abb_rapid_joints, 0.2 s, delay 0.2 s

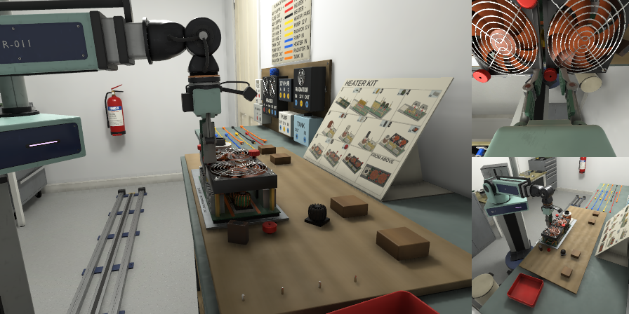R joints -45 92 15 15 0 -91 -4, 396 349 126, 0 0 -100, 75 -66 0, 31. Torso joints 699. Base. Camera 829 -141 276, -58 78 -24, 81 59 -3
MoveAbsJ [-45.2,91.7,15.4,15.4,0.1,-91.5,-3.5], vmax, fine, tool0;
g_MoveTo 31.4;
Set_torso [698.8];
Set_base [0.0,0.0,0.0];

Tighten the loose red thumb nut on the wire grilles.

MoveAbsJ [-45.2,91.7,15.7,15.7,0.0,-91.7,-69.9], vmax, fine, tool0;
